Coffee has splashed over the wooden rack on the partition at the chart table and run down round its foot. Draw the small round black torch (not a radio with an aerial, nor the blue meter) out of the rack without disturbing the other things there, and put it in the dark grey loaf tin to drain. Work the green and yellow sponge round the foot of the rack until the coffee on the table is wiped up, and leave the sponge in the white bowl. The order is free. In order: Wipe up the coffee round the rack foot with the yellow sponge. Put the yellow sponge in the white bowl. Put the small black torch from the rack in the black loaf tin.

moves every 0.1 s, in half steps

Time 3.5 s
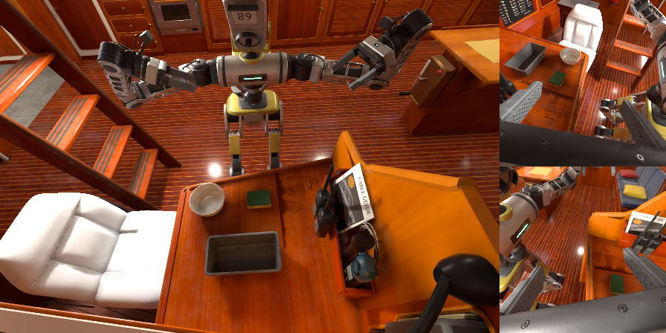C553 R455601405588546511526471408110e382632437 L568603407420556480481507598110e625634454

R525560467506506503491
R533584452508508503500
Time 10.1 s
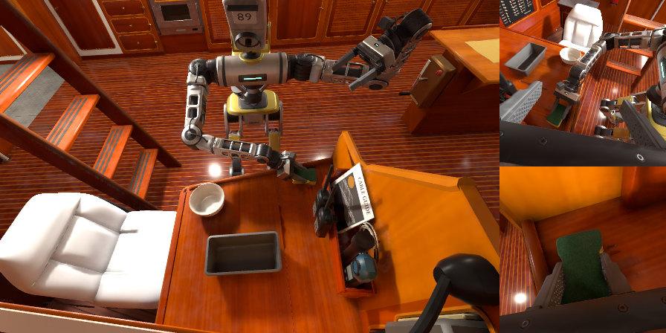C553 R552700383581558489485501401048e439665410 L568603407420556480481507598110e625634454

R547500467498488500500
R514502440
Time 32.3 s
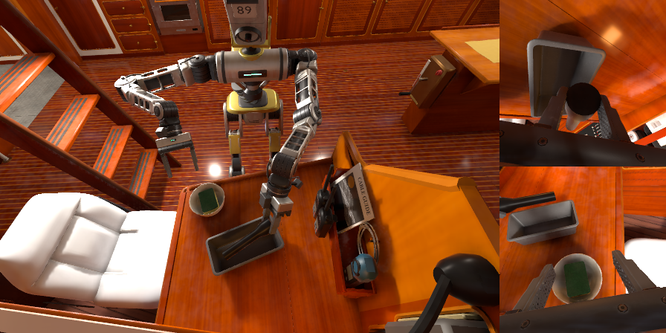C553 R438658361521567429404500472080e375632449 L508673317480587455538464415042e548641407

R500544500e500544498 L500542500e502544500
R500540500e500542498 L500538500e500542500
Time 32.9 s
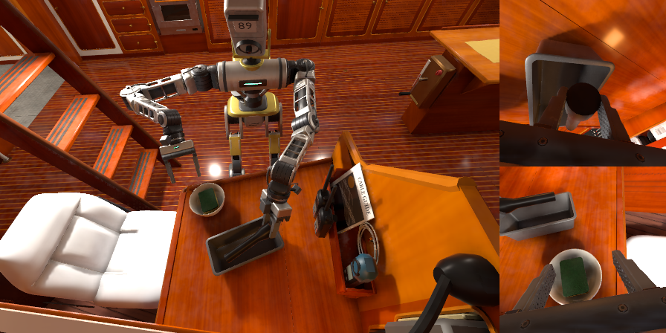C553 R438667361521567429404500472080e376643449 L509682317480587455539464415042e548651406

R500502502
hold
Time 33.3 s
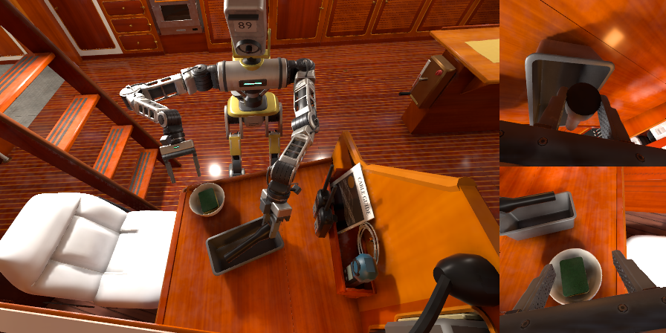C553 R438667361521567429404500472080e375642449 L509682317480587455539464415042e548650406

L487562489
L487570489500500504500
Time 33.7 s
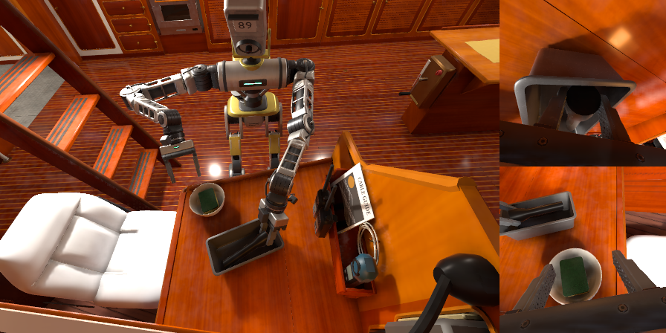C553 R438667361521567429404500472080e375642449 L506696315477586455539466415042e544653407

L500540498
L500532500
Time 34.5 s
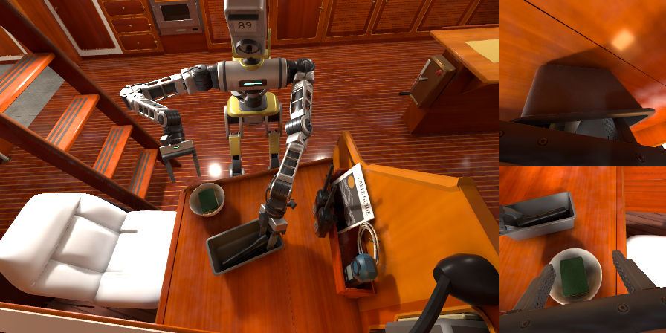C553 R438667361521567429404500472080e375643449 L506703315477586455539466414052e543655408

L503468506
L505434512
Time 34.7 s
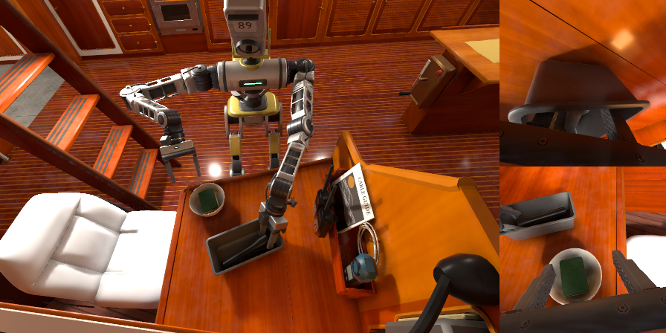C553 R438667361521567429404500472080e375643449 L506701316477586455539466414052e544656408

L508414515
L504414518500500500513
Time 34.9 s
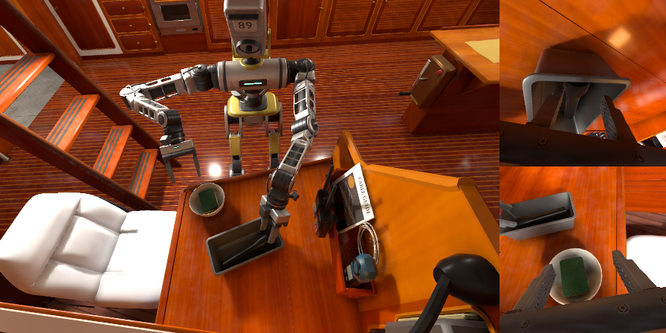C553 R438667361521567429404500472080e375643449 L507692317477586455539466415052e548656407

L501412526
L498410538500500500523
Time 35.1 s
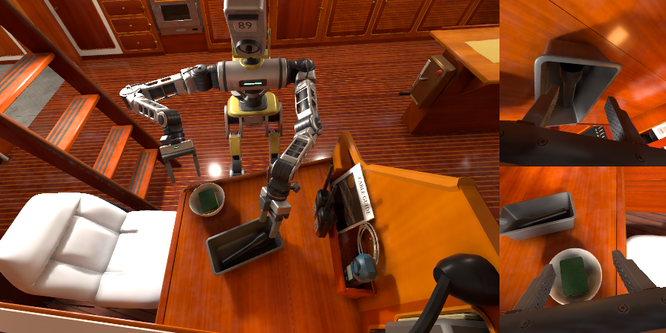C553 R438667361521567429404500472080e375643449 L508680321477586455539466415078e551654407

L493408549
L491414549
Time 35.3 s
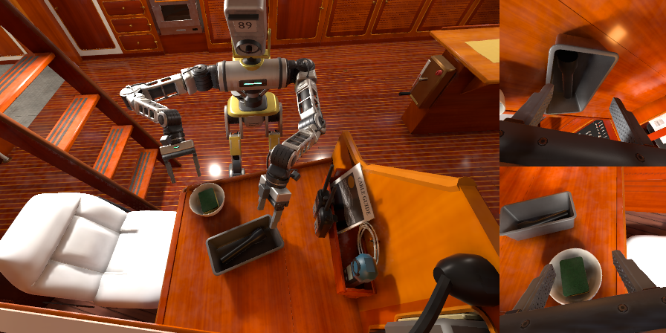C553 R438667361521567429404500472080e375643449 L507670326477586454539465415080e555653407

L493446533
L499480512
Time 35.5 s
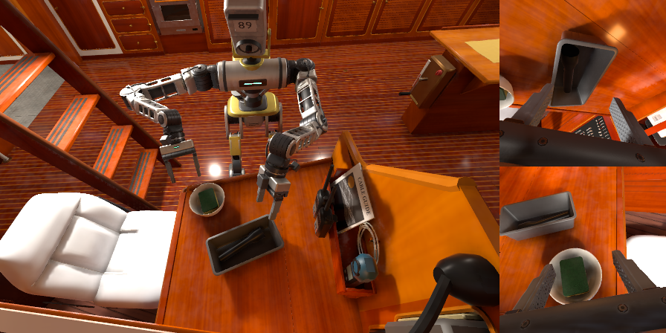C553 R438667361521567429404500472080e375643449 L506665329477586454539465415080e556651406

L500500500
hold
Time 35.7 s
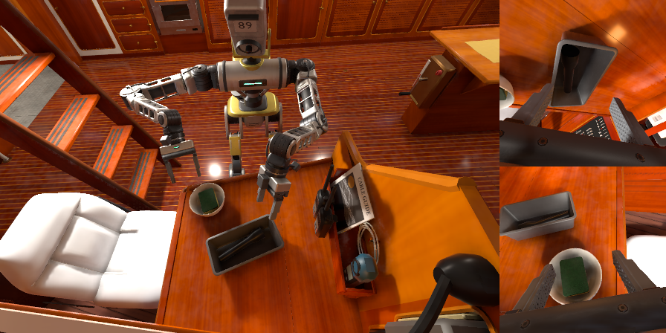C553 R438667361521567429404500472080e375643449 L507665329477586455539466415080e556651406

hold
hold
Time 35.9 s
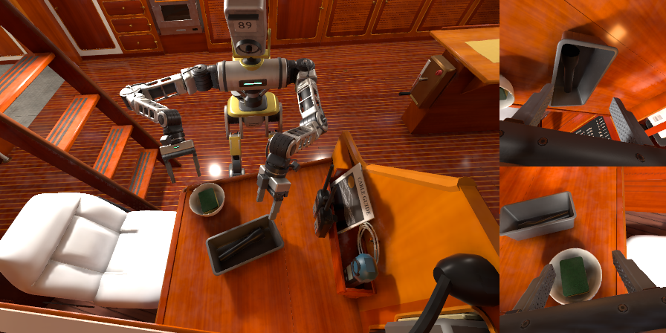C553 R438667361521567429404500472080e375643449 L506665329477586455539466415080e556651406

hold
hold
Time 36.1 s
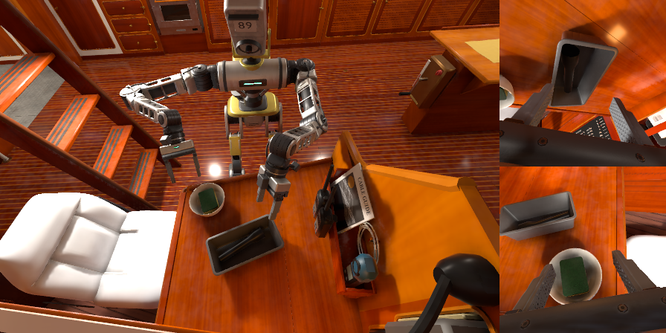C553 R438667361521567429404500472080e375643449 L506665329477586455539466415080e556651406

hold
hold
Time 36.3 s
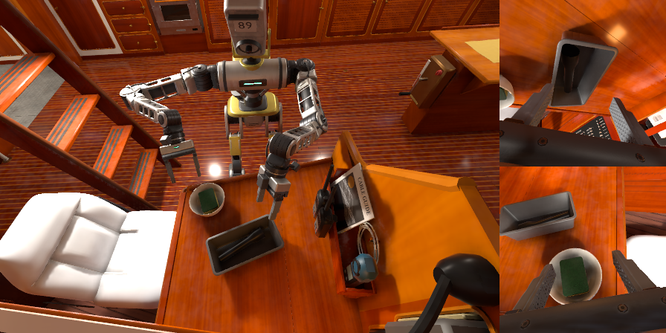C553 R438667361521567429404500472080e375643449 L506665329477586455539466415080e556651406

hold
hold
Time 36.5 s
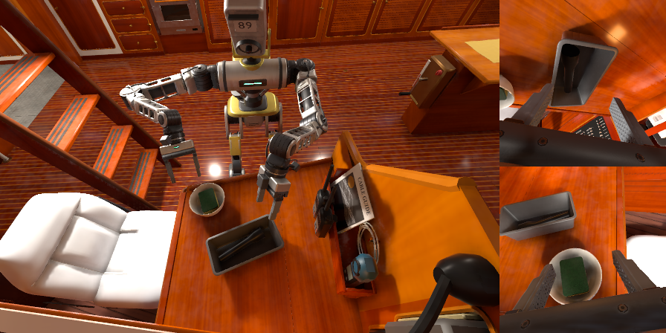C553 R438667361521567429404500472080e375643449 L506665329477586455539466415080e556651406

hold
hold
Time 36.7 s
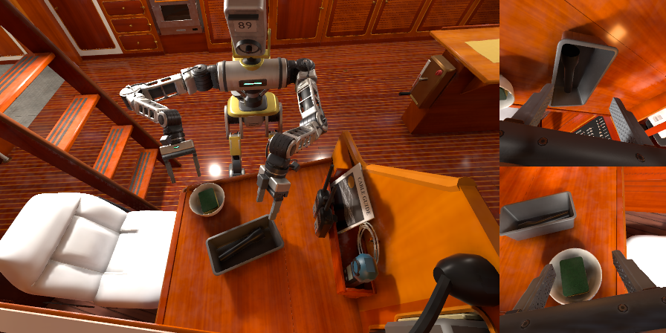C553 R438667361521567429404500472080e375643449 L506665329477586455539466415080e556651406

hold
hold
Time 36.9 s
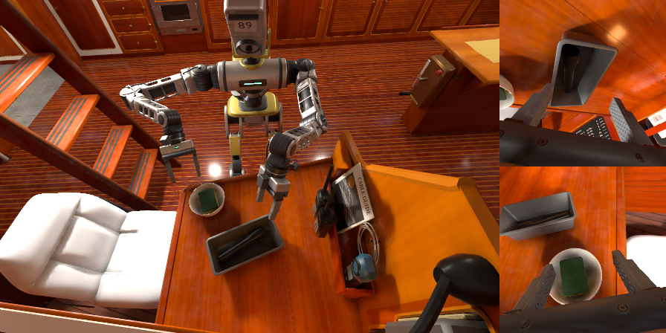C553 R438667361521567429404500472080e375643449 L506665329477586455539466415080e556651406

done
